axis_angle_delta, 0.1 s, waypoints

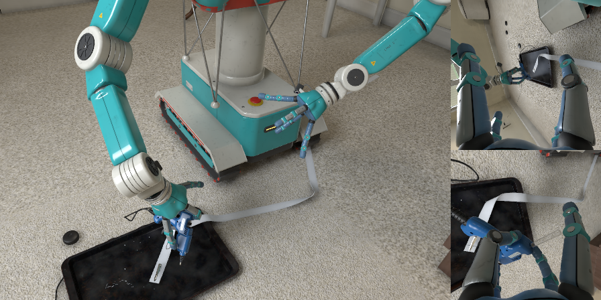R 400 -392 151, -5 49 -87, 84 49 22, 25, tips 0 -18 122, 78 0 121, 0 20 122, -79 0 120. L 360 -110 283, -17 -84 -52, -54 51 -66, 126, tips 0 73 124, 92 0 112, 0 -73 123, -92 0 112. Camera 907 -612 803, -65 41 -64, 51 86 3

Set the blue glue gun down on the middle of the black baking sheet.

right position: -1.3 -0.5 -3.9; rotation: -0.69 -0.50 0.53 17.8; gripper: 1.1; thumb: 0.0 2.2 -1.3; index: 0.0 0.0 0.0; middle: 0.0 -2.9 -1.9; ring: 0.0 0.0 0.0
left position: 0.1 0.1 0.0; rotation: -0.01 -0.08 1.00 0.5; thumb: 0.0 -0.1 0.0; index: 0.4 0.0 -0.4; middle: 0.0 0.1 0.0; ring: -0.3 0.0 -0.3
